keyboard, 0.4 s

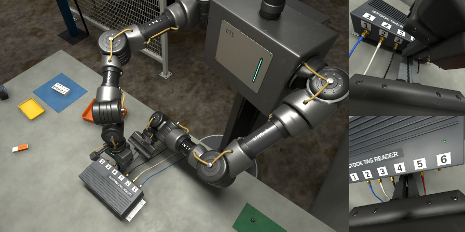R -205 889 389, 0 97 -24, -77 15 62, 8. L -185 888 410, -64 48 -60, -76 -26 60, 2. Base. Camera 1786, 0 81 59, 100 0 0

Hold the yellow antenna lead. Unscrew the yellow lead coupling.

R> d1 r2 s1 i13 j17 z10 L> x1
